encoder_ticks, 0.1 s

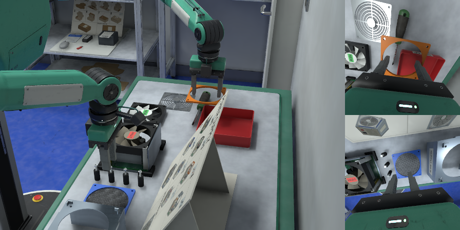R joints 105 61 -118 116 -91 73 53, 507 -320 132, 1 0 -100, 1 -100 0, 31. L joints 88 27 -100 78 91 -79 -38, 681 141 106, 0 0 -100, 100 0 0, 73. Torso joints 682. Base. Camera 860 -1146 795, -19 84 -52, 98 22 0
3243,2745,706,3373,1016,2881,2653,31,3053,2355,907,2939,3082,1152,1611,73,682,0,0,2048

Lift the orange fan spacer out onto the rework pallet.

3236,2669,719,3388,1022,2873,2740,26,3049,2375,909,2876,3089,1152,1528,76,681,0,0,2048
